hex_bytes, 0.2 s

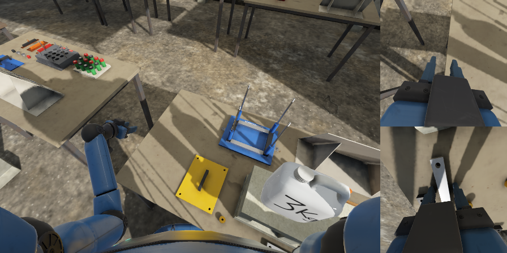R 637 815 -96, 0 100 0, 44 0 90, 46. L -291 682 487, 28 71 64, 89 7 -46, 38. Base. Head 0 54. Camera 830, 0 81 58, 100 0 0

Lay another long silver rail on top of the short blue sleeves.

802801805800800800F07800800800800800800987800800800800800
